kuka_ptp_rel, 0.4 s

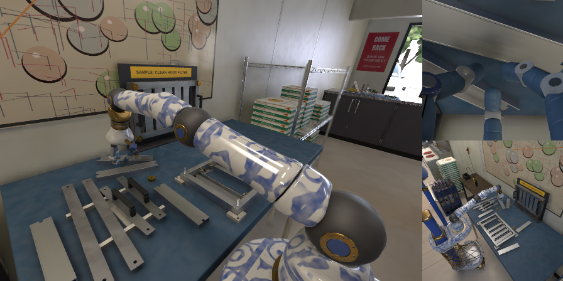R joints -5 69 -3 26 2 72 -56, 768 53 916, 23 0 -97, 47 87 11, 20, tips 0 -18 147, 15 9 147, -15 9 146. Torso joints 502. Base. Camera 77 333 1301, 59 -71 -39, -75 -66 7

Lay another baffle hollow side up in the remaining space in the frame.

PTP_REL {A1 0.96, A2 -3.03, A3 2.74, A4 6.75, A5 -6.17, A6 -6.49, A7 -35.58}
